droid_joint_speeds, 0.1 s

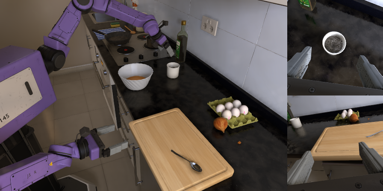R joints 97 28 57 117 155 -42 -42, 474 103 104, 52 83 -17, 85 -53 0, 94. L joints 170 42 -35 84 120 39 26, 448 732 192, 32 45 -83, 82 -58 0, 94. Torso joints 790. Camera 787 -324 671, -34 73 -59, 91 41 -2

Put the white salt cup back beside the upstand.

[0.00, 0.01, 0.00, 0.01, -0.01, 0.00, 0.00, 0.00, -0.02, -0.04, 0.02, 0.04, 0.00, -0.01, 0.06, 0.00, 0.000]
